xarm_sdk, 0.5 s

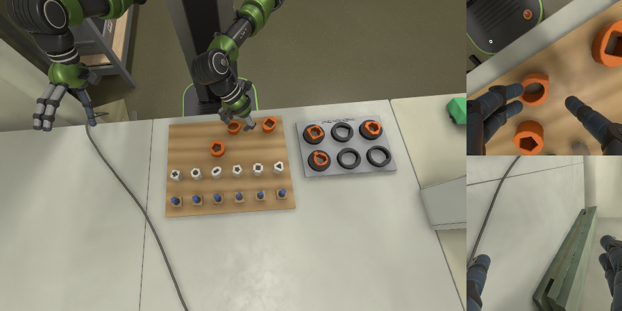R 460 -317 255, 82 -21 -53, 51 -13 85, 126, tips 0 -75 146, 12 74 147, -12 74 147. L 401 99 68, -2 -1 -100, 61 80 -2, 49, tips 0 34 146, 12 -33 147, -12 -33 146. Base. Camera 771 99 742, -36 -3 -93, 7 100 -6
right.set_servo_cartesian([460.0, -317.1, 255.0, 121.7, -0.2, 75.6])
right.set_gripper_position(850)
right.move_thumb(0.0, -74.9, 145.6)
right.move_index(11.5, 73.7, 146.7)
right.move_middle(-11.5, 73.7, 146.7)
left.set_servo_cartesian([401.4, 99.4, 68.0, -178.8, -0.4, 142.7])
left.set_gripper_position(333)
left.move_thumb(0.0, 33.7, 145.8)
left.move_index(11.5, -32.8, 146.6)
left.move_middle(-11.5, -32.8, 146.4)
base.move(0.0, 0.0, 0.0)

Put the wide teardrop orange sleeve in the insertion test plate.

right.set_servo_cartesian([459.7, -316.9, 255.2, 121.8, -0.2, 75.6])
right.move_index(11.5, 73.6, 146.8)
right.move_middle(-11.5, 73.6, 146.8)
left.set_servo_cartesian([394.4, 84.9, 64.5, -178.3, -0.3, 139.9])
left.move_thumb(0.0, 34.2, 145.2)
left.move_index(11.5, -33.3, 146.6)
left.move_middle(-11.5, -33.1, 146.5)
